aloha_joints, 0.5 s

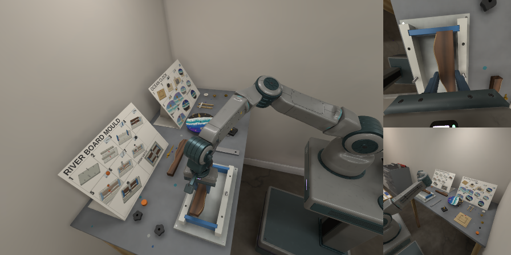R joints 1 67 76 79 115 -81 -23, 546 356 86, 0 0 -100, 99 13 0, 38. Torso joints 519. Base. Camera 384 656 704, 38 -65 -66, -90 -43 -9
[0.016, 1.176, 1.325, 1.387, 2.007, -1.421, -0.409, 0.35, 0.519, 0.000, 0.000, 0.000]

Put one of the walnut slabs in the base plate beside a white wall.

[0.016, 1.190, 1.313, 1.397, 1.996, -1.401, -0.402, 0.00, 0.519, 0.000, 0.000, 0.000]
